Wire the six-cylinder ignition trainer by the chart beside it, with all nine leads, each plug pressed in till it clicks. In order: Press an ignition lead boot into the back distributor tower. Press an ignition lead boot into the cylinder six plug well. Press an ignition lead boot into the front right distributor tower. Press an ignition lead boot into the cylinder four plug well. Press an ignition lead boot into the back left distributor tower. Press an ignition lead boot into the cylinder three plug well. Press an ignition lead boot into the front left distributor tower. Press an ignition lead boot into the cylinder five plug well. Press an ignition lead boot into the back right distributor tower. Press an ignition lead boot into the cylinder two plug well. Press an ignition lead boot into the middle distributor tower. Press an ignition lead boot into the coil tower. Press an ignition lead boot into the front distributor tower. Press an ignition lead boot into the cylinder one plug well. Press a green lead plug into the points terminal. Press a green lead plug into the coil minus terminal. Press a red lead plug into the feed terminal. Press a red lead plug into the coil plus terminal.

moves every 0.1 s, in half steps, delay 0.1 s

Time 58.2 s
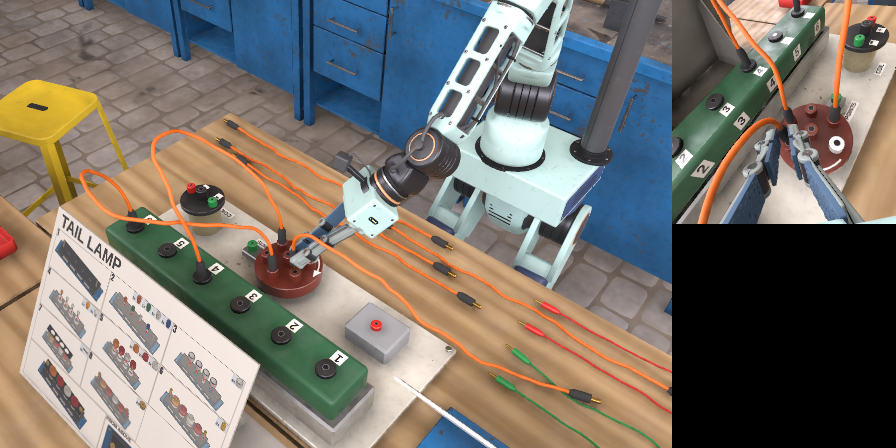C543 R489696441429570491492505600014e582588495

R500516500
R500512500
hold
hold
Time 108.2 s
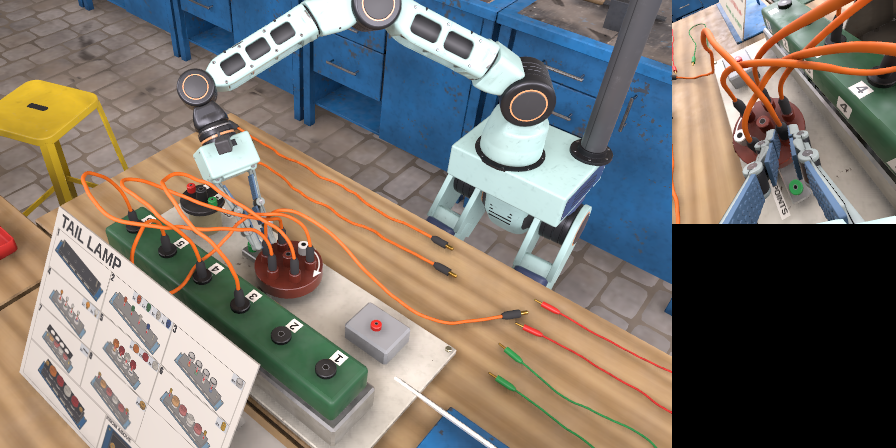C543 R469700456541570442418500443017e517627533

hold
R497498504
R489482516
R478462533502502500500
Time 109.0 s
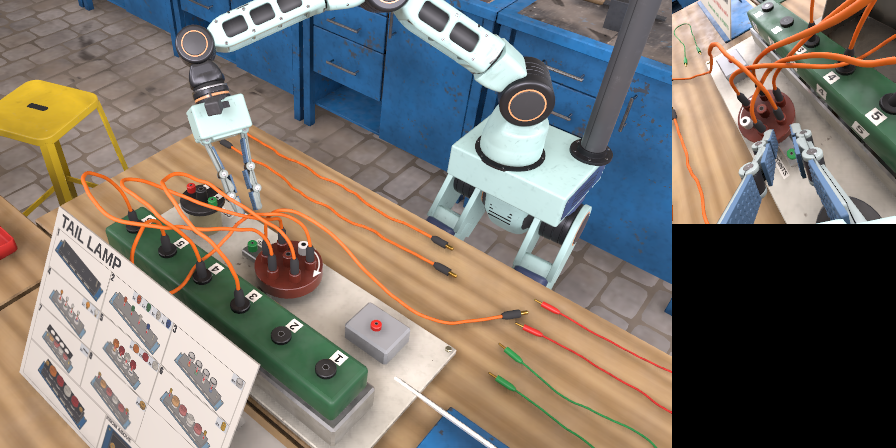C543 R461687468528578443410500456021e522620536

R528460527535542510500
R579486490535542508500
R599504467533542506500
R598512463534540504500
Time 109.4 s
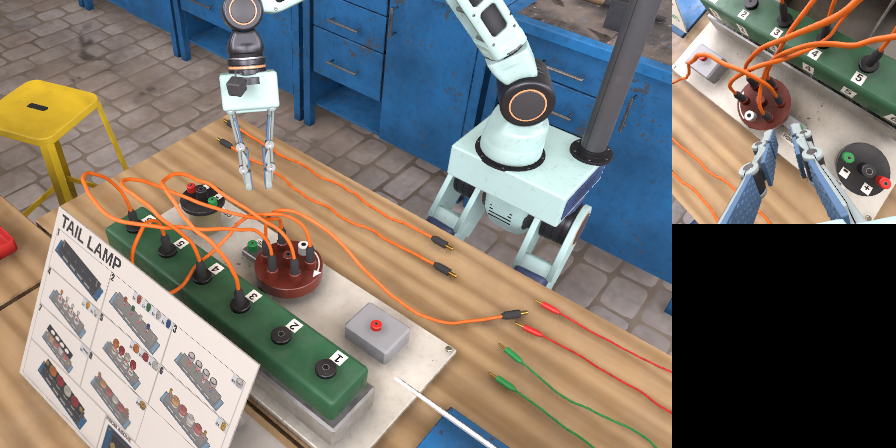C543 R471680471505591459401500487021e542598534

R595516458535540498500
R598518453535542496500
R596520452534544494500
R596520452534544492500
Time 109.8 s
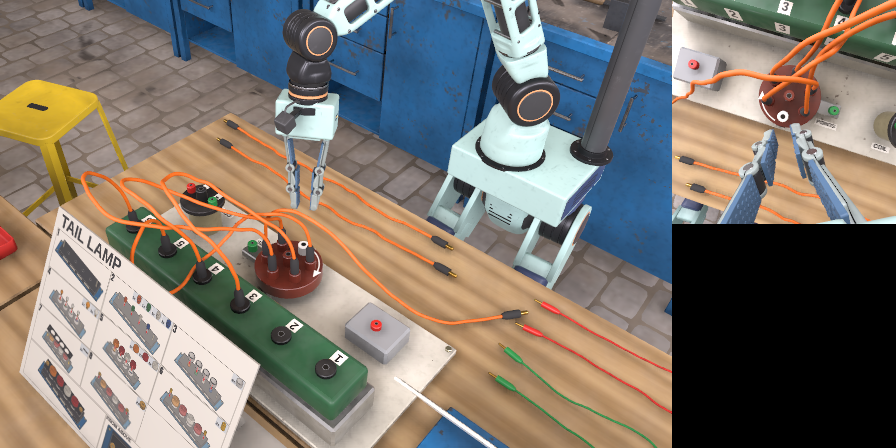C543 R492683462496598482402500519021e561587523

R594520452535544488500
R592520452531544485500
R592520452530544481500
R592522452530544479500
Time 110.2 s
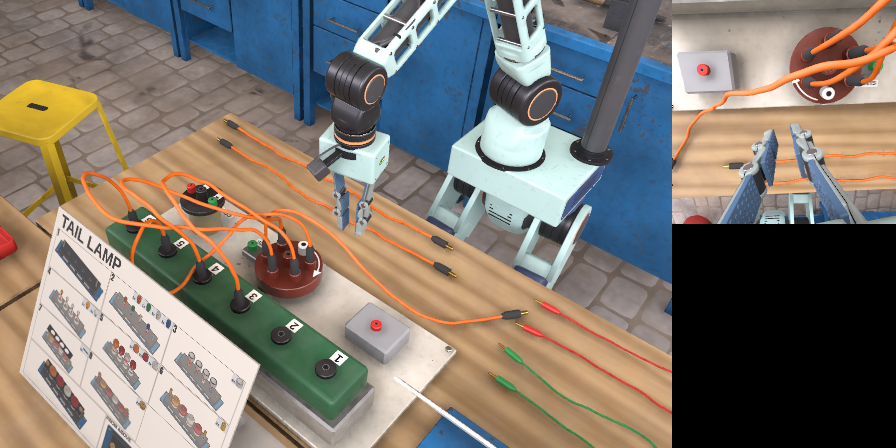C543 R515688451506599509415500553021e563589508

R594524450529546477500
R596526450525546474500
R592526454523544474500e467542447
R590526453521544471500
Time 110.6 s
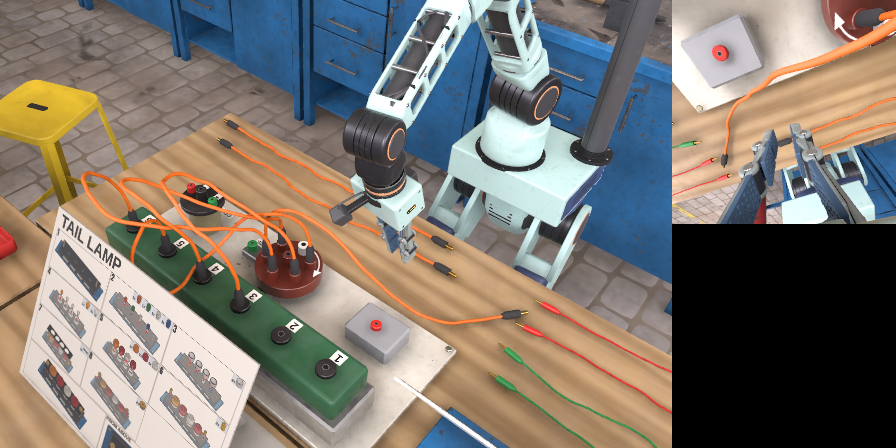C543 R535694440529593523438499578021e557598494

R587530455518544469500
R587534459514544468500
R584540464512546468500
R577546469510544469500
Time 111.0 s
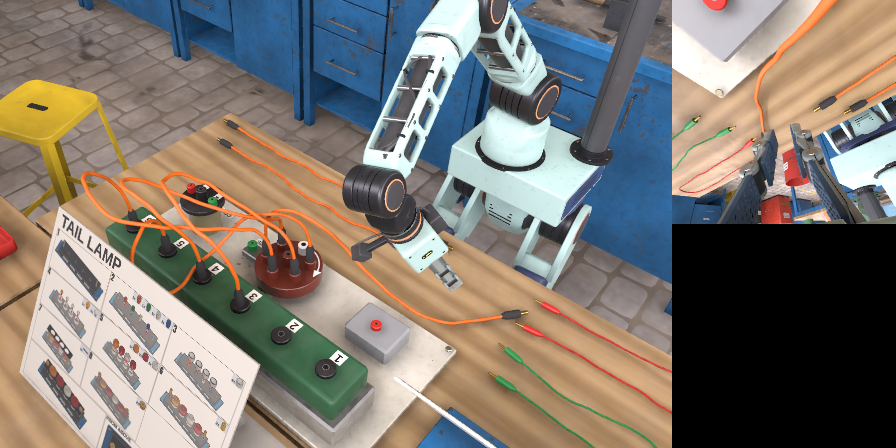C543 R552700432553582522462500592021e552604488

R558552480505534474500
R538550491501522482500
R519532497499512492500
hold
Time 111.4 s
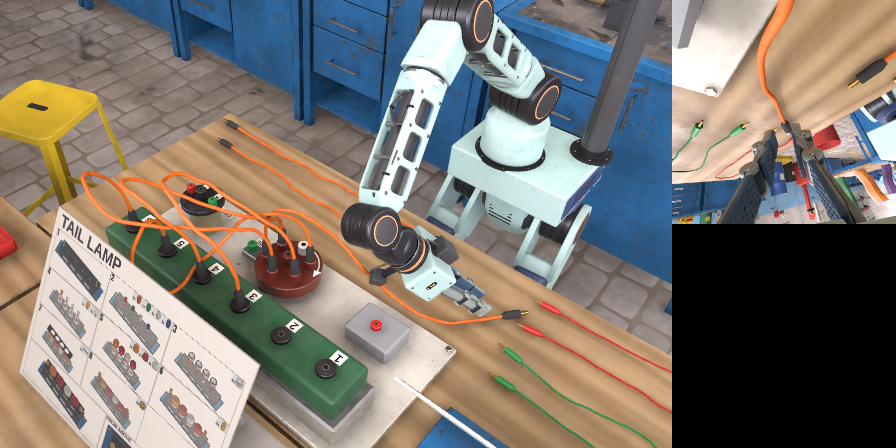C543 R563710429569571513483499598021e547610485

hold
hold
hold
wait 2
R498500502
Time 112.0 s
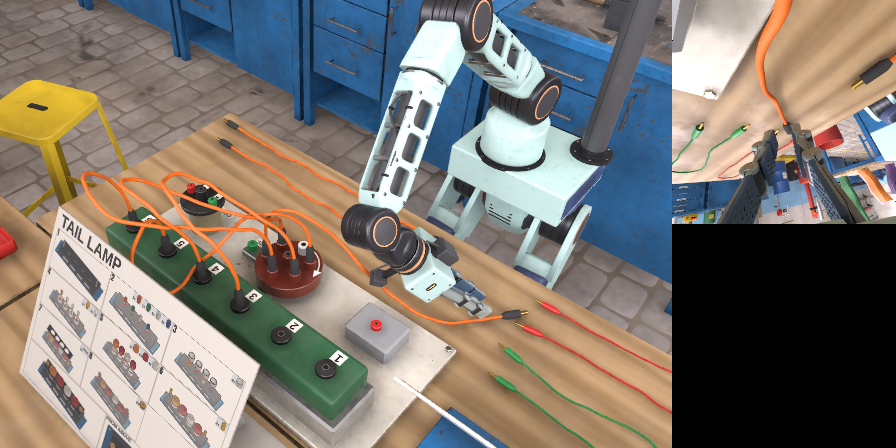C543 R563710429569571512483500599021e547611485

hold
hold
hold
R528504505500498498500
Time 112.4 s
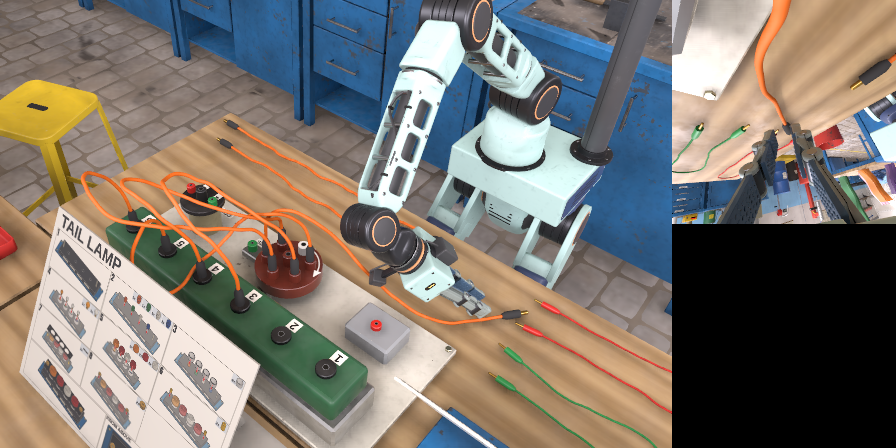C543 R563710429569571512483500599021e547611485

R555510510500496498500
R565514512500494500500
R561516511500494502500
R545522510500496500500
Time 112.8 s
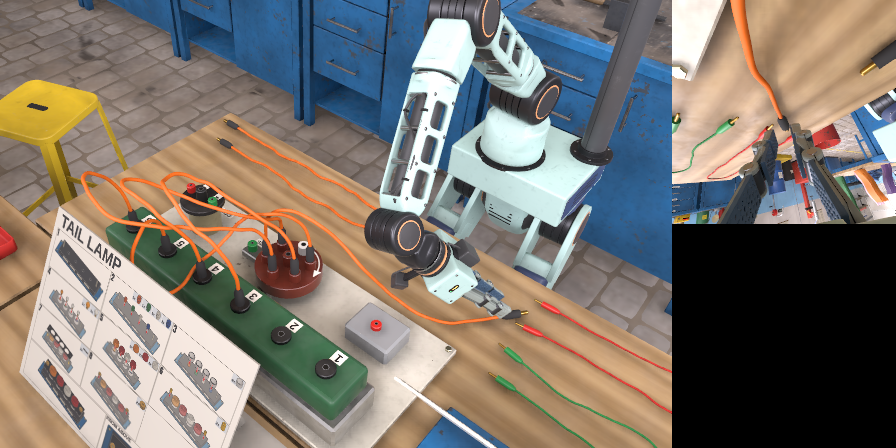C543 R576713431569571514480500598021e551608484

R527524507500498500500
R512522502
R504516501
R500508500
